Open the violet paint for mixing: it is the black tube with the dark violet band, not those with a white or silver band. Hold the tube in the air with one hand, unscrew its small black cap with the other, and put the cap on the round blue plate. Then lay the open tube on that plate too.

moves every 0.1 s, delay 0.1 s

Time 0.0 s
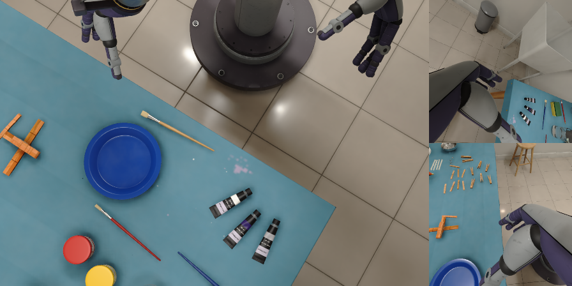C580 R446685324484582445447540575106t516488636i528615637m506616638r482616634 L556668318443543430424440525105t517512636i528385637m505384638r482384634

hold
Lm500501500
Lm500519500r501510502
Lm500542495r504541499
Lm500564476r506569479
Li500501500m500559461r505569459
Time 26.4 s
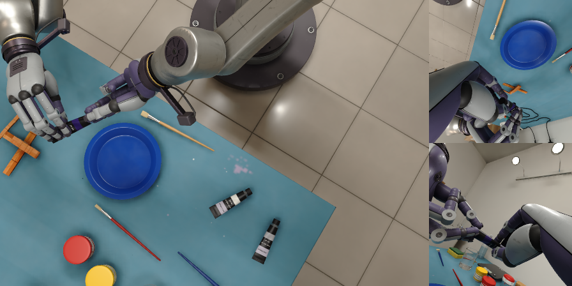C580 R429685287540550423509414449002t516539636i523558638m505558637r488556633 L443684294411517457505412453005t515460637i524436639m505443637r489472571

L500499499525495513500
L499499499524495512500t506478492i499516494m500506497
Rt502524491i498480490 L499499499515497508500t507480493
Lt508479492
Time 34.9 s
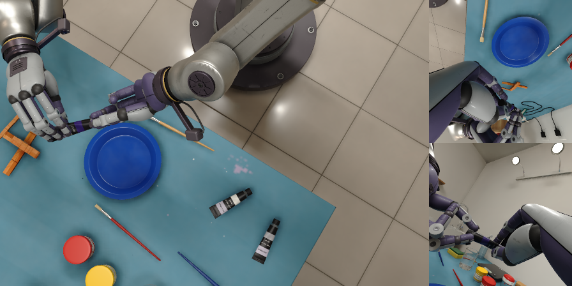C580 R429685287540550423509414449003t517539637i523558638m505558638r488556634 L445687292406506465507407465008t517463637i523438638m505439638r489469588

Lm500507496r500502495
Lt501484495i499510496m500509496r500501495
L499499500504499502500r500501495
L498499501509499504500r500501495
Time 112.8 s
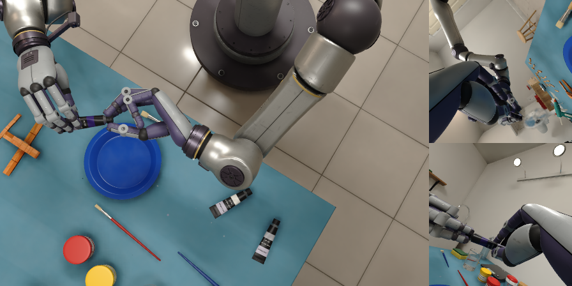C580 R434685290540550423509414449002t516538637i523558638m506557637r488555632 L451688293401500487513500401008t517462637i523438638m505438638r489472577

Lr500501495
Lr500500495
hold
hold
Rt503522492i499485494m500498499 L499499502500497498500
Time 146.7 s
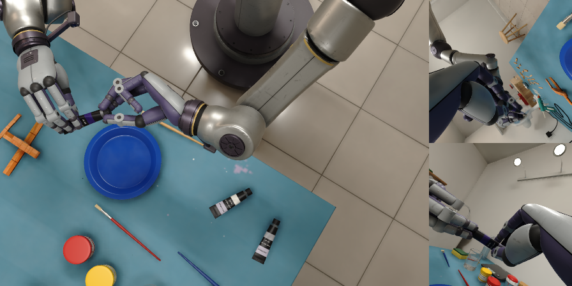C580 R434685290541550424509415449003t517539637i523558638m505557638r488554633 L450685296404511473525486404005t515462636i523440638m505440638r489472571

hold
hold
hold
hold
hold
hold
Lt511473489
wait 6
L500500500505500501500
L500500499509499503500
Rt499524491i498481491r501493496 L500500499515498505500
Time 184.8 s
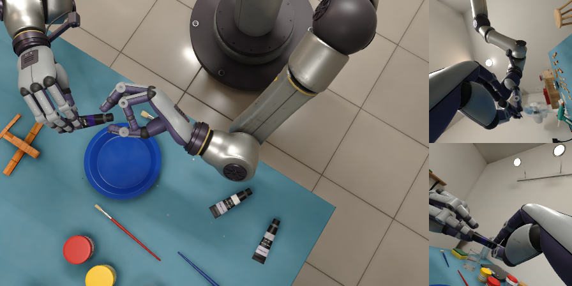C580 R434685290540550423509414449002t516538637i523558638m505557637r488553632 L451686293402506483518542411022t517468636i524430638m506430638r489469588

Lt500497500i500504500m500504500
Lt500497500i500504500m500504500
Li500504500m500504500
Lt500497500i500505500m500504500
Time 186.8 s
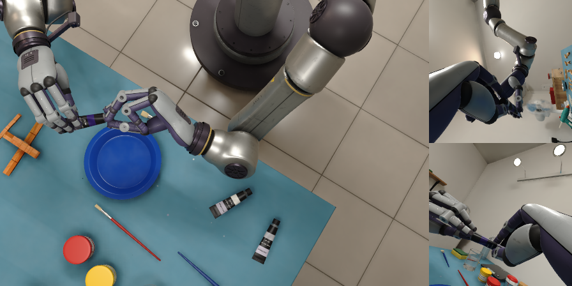C580 R434685290540550423509414449002t516538637i523557638m505557638r488554633 L451687293402506483517559421002t515459636i524434638m506446636r489472573

L499501501510499502500t504484494i499514495m500501499
L500500501511499503500i499515494
Rt501526490i499483492 L500500500516499503500
L500500500531498505500
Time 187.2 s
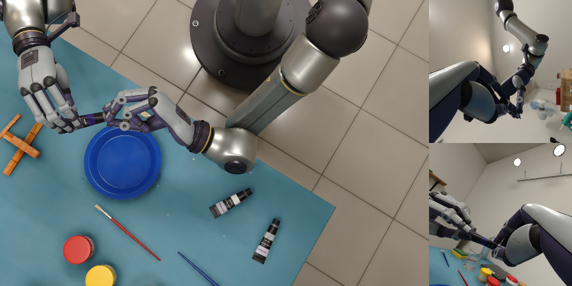C580 R434685290540550423509414449002t516539637i523557638m506557638r488555633 L451687294402506483516573433002t514458636i524434638m505445636r489472571

L499499501545497508500
L499499501552496509500t507483494m500503499
L500499500551496509500t508481493i499516494
L500499500541497508500t510478491i499517493m500504498
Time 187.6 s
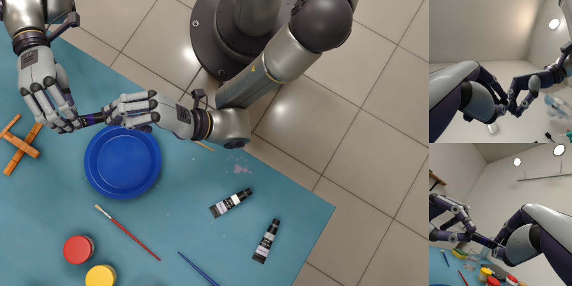C580 R434685290541550423509414449002t516539637i523558638m506558638r488555633 L451687294402506483507600499000t512457635i524435638m505446635r489472570

L500499500529498506500i499518493m500507496
L500499500516499503500t510478492i498519493m500507496
Rt502526490i499485493m500497498r501490495 Lt503484493i499508497
L499500501m500508496
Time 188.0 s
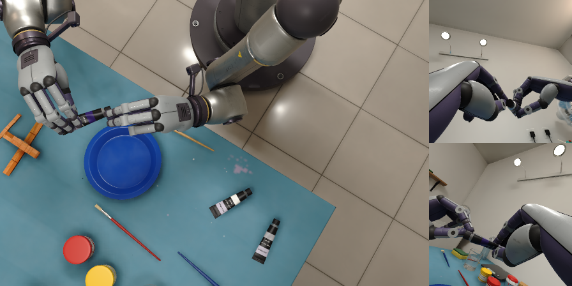C580 R434685290541550423509414449002t515538637i523556637m506558638r488557634 L451686293402506483501597526000t517448633i523442636m505447635r489472570

Lt499509504i500497502m500497503r500497518
L500500501500500500500t499513504i501494502m500489503r500498513
L505499500t500518504i501490501m500484502r500498510
L509499500t500521503i501487500m500481501r500498505
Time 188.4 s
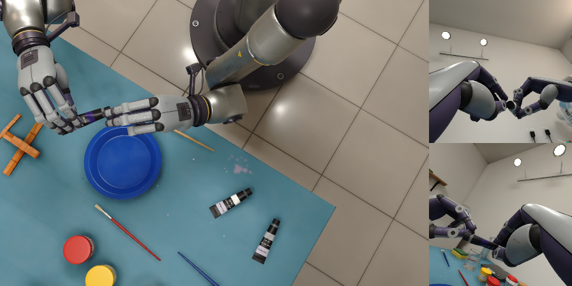C580 R434686290541550423510414449003t514538637i523555637m505558637r488557634 L452686294402506483501597526003t516456635i524436638m506437638r489471584

L510499500t501520501
Rt504527490 L509499501t501514500
L506499504t500503500
L502499507t500498500
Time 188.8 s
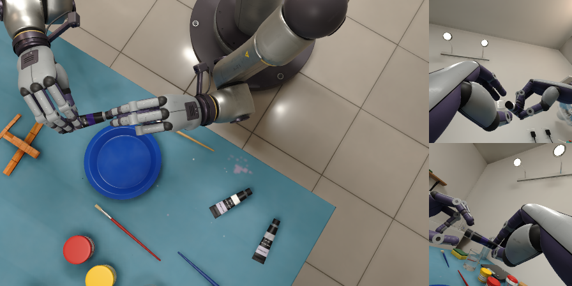C580 R434685290540550423509414449002t516538637i523557637m505557637r488553632 L456686294402506483501597526034t517476637i525426638m505425638r489469588

L500499506t500496500
hold
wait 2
Lt499501500i500498500m500501500
Lt499509502i501488503m500509496
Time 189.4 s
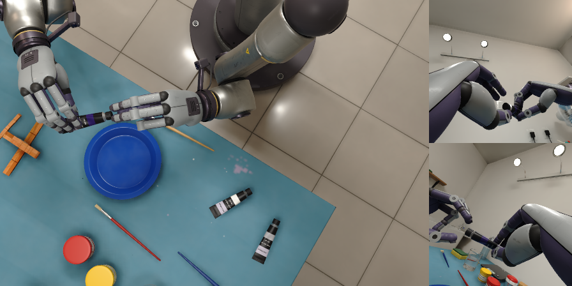C580 R434685290540550423509414449002t516538637i523557637m506557637r488553632 L456686296402506483501597526030t517472637i525425638m505425638r489469588

Lt499523502i502474502m500521486
Lt500532500i503470500m500529475
Lt501527498i502473497m500527468
Lt501520497m500517475
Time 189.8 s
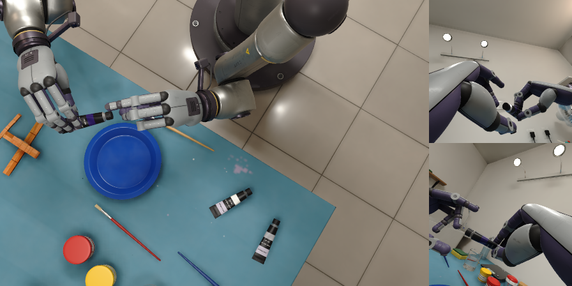C580 R434685290540550423509414449002t516538637i523557637m506557637r488553632 L456686296402506483501597526061t516502638i528393639m505455614r489469588

Lm500507487
Lm500503494
hold
hold
Lt500491501i499507501
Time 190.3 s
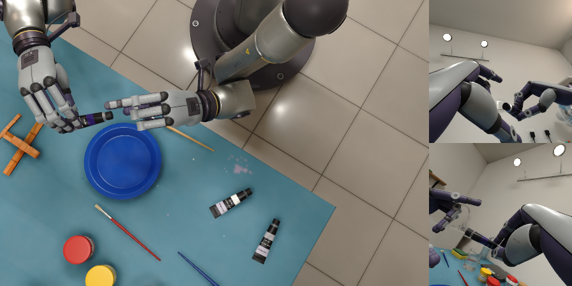C580 R434685290540550423509414449002t516538637i523557637m505557637r488553632 L456686296402506483501597526071t517512636i528386638m505463599r489469588

Lt500485501i499512501
Lt500485501i499513500
Lt500488500i499510500
Lt500488500i499510500
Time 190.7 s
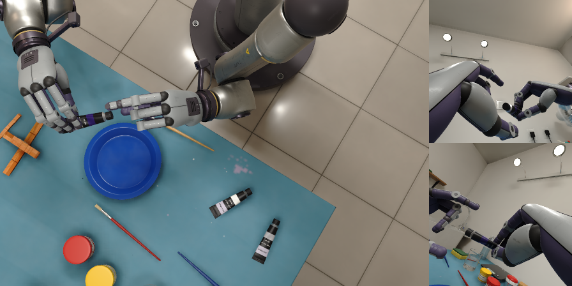C580 R434685290540550423509414449002t516538637i523557637m505557637r488553632 L456686296402506483501597526047t517496637i527400638m506464599r489469588

Lt500487500i499511500
Lt500488500i499510500
Lt500490500i499510500
Lt500491500i499512500
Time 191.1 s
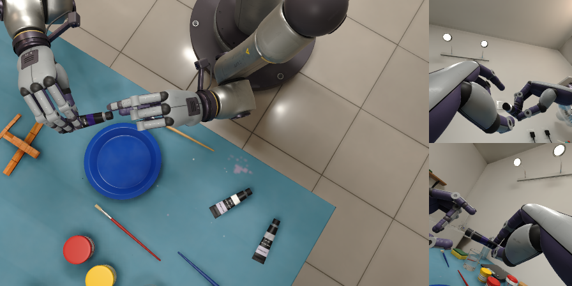C580 R434685290540550423509414449002t516538637i523557637m506557637r488553632 L456686296402506483501597526026t517481637i526413639m505464599r489469588

Lt500492500i499513500
Lt500491500i500507500
Lt500497500i500507500
Lt500496500
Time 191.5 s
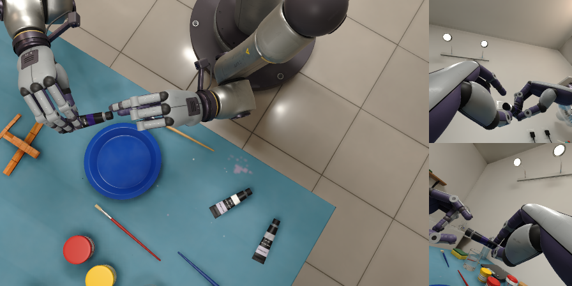C580 R434685290540550423509414449002t516538637i523557637m505557637r488553632 L456686296402506483501597526012t517472637i525424639m506464599r489469588

Lt500498499i500506499
Lt500498500i500501500
hold
Li500499500
hold
Rt502527489m500499500r501495497
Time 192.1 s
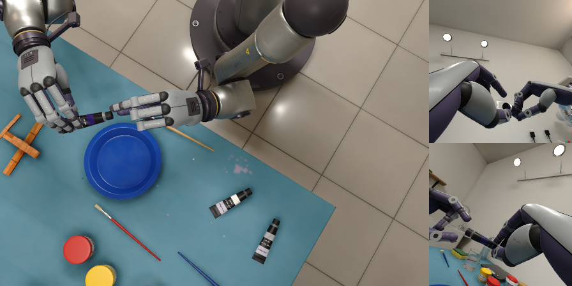C580 R434685290540550423509414449002t516538637i523557637m506557637r488553632 L456686296402506483501597526008t517470637i524428638m506464599r489469588

L498501498500499499500
L494502495501498498500
L490502493501498497500
L489502494500498498500
L491501497
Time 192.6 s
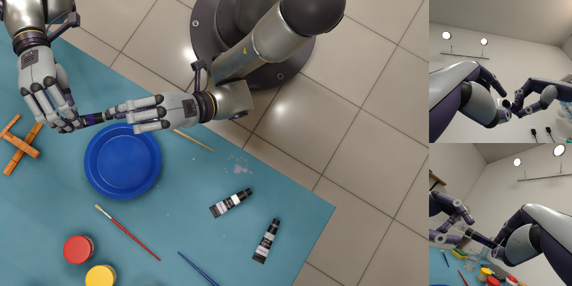C580 R434685290540550423509414449002t516538637i523558638m505557637r488553632 L453687294402509481503596527008t517470637i524428638m505464599r489469588

hold
hold
hold
L500500499t500494500i500505500
L500500498
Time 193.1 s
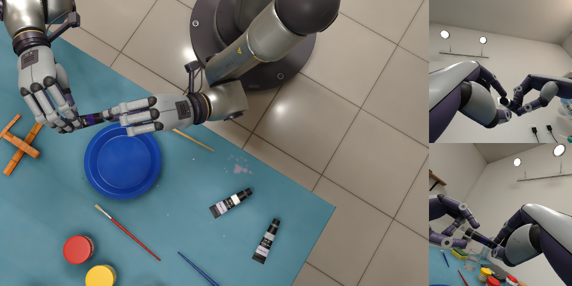C580 R434685290540550423509414449002t516538637i523558638m505557637r488553632 L451687293402509480503596526007t517470637i524429638m506464599r489469588

Lt500494500i500505500
Lt499494500i499505500
Lt499495500i500501500
Lt499494500i500499500
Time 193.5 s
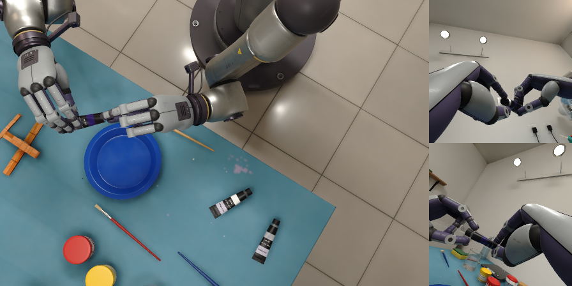C580 R434685290540550423509414449002t516538637i523557638m505557637r488553632 L451687293402509480503596526000t517463637i524434639m505463599r489469588

Lt500497499i500502499
Rr501496498 Lt501488496i499513496m500501498r500501498
Lt502479492i498523491m500502495r500502495
Lt503472488i498529487
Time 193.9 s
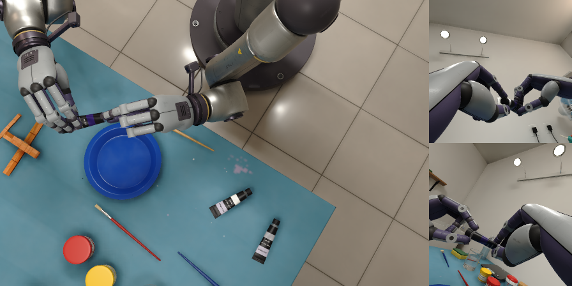C580 R434685290540550423509414449002t516538637i523557638m506557637r488554632 L451687293402509480503596526000t517461637i524435638m506463598r489470587

L500500500i498527487m500502495r500501495
Lt503476490i498523489m500502495r500501495
Lt503484494i499516494m500502495r500501495
Ri499486494r501491495 Lt501495498i500504498m500502495r500501495
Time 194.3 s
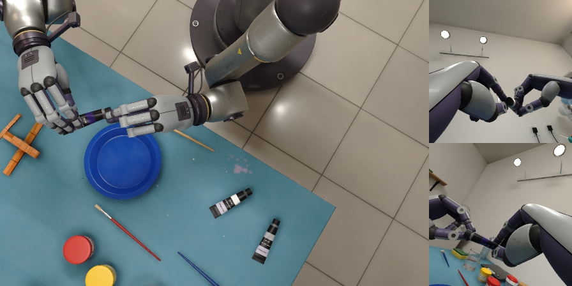C580 R434685290540550423509414449002t515538637i523556637m506558638r488556634 L451687293402509480503596526000t517452634i523445635m505463595r489471580

Lt501492497i499507497m500502495r500501495
Lt500503503i501492503m500501504r500497510
Lt499503503r500497512
Lt499501502
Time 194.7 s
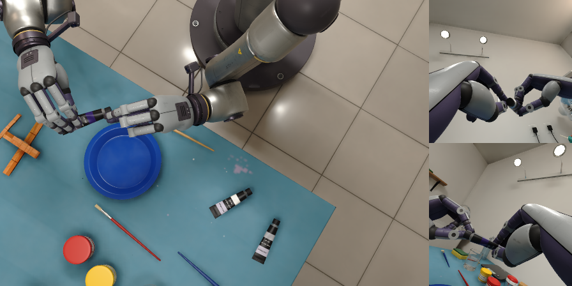C580 R434685290541550423509414449002t515538637i523556637m506558638r488556633 L451687293402509480503596527000t517455636i523441637m505463596r489471582

Lt499507500m500500502
Lt499513499i501493500
Lt499516499i501492500
Rt504527490i499484493m500497499r501494497 Lt499513499i501493500
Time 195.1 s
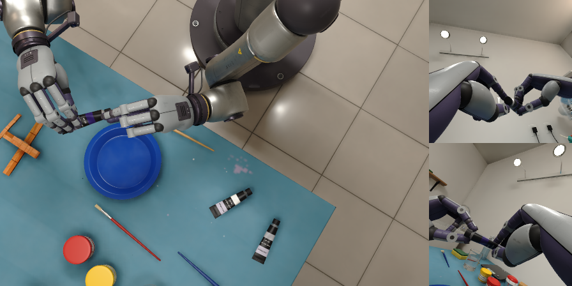C580 R434685290541550423509414449002t516538637i523557638m505557638r488554632 L451687293402509480503596526000t517465637i524433638m505464597r489469588

Lt500504500
Lt500498500
hold
hold
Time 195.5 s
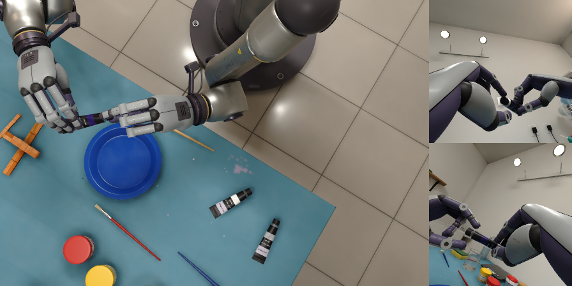C580 R434685290540550423509414449002t517539637i523558638m506557638r488554632 L451687293402509480503596526009t516472636i524428638m506463598r489469588

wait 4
Li500495499m500499505
Lm500495508
Li500494500m500495508
Lm500494508
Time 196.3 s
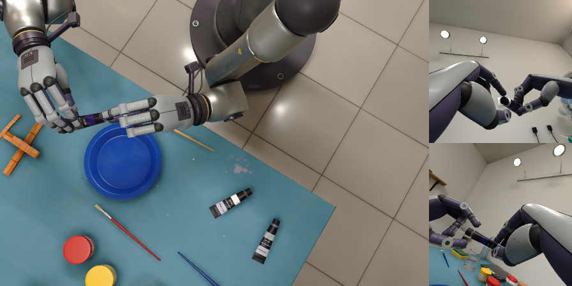C580 R434685290540550423509414449002t517539637i523558638m505557638r488554632 L451687293402509480503596526012t516470636i525424638m506461604r489469588

Lm500494508
Lm500493508
Lm500493507
Lm500492507
